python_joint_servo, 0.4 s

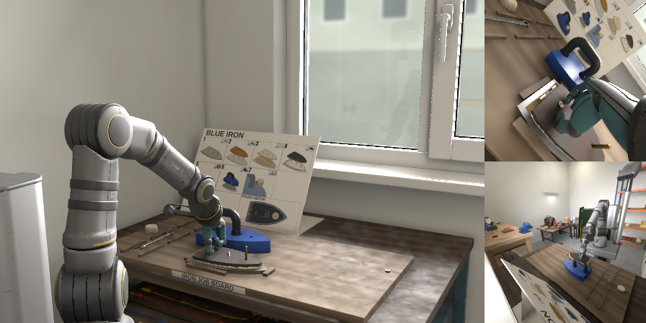R joints -31 4 -35 123 16 18 -18, 481 -3 37, -2 0 -100, 100 2 -2, 8, tips 15 25 90, 15 54 91, 5 36 62. Torso joints 422. Base. Camera -578 -574 498, 89 42 -19, 42 -91 -1
arm.servo_j([-0.532, 0.066, -0.603, 2.148, 0.272, 0.322, -0.308])
arm.gripper.move(0.008)
arm.move_thumb(0.015, 0.025, 0.090)
arm.move_index(0.015, 0.054, 0.091)
arm.move_middle(0.005, 0.036, 0.062)
torso.move(0.422)
base.move(0.000, 0.000, 0.000)

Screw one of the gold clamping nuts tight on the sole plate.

arm.servo_j([-0.191, 0.234, -0.457, 1.955, 0.932, 0.819, -1.590])
arm.move_thumb(0.014, 0.024, 0.090)
arm.move_index(0.014, 0.055, 0.092)
